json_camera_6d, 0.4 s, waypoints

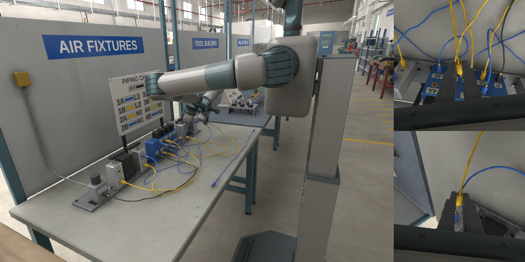R 65 -63 1603, 8 41 91, -45 82 -34, 13. L -75 32 1329, -25 81 53, -21 49 -84, 13. Base. Camera 1448, -5 -94 -35
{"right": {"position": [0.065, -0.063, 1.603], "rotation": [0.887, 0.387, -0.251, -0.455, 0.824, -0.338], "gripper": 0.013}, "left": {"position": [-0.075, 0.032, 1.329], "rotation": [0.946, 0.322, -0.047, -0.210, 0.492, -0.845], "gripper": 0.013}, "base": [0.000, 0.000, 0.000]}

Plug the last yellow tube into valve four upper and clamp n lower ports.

{"right": {"position": [0.036, -0.019, 1.657], "rotation": [0.953, 0.276, -0.125, -0.303, 0.879, -0.368], "gripper": 0.000}, "left": {"position": [-0.095, 0.022, 1.406], "rotation": [0.881, 0.418, -0.223, -0.429, 0.505, -0.749], "gripper": 0.000}, "base": [0.000, 0.000, 0.000]}
